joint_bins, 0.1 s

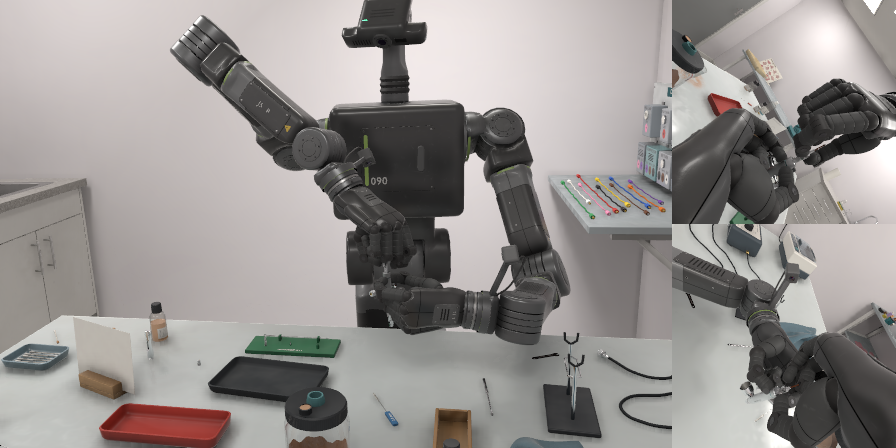R joints 134 25 -140 113 109 -15 17, 441 -42 190, 2 4 -100, 60 80 5, 7, tips 18 31 107, 18 62 108, 6 43 74, -10 40 66, -21 39 59. L joints 33 10 -27 74 118 -72 14, 434 -49 173, -67 -72 18, -73 68 0, 0, tips 18 -35 106, 19 -55 108, 7 -45 63, -10 -43 56, -22 -42 51. Torso joints 369. Base. Camera 1378 -68 502, -97 -5 -24, -4 100 -4

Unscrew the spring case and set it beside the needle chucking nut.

134 119 121 131 99 133 173 20 128 128 128 128 128 128 128 128 128 128 128 128 128 128 128 128 128 128 128 128 128 128 0 128 128 128 128 128 128 128 128 128 128 128 128 128 128 128 128 128 128 128
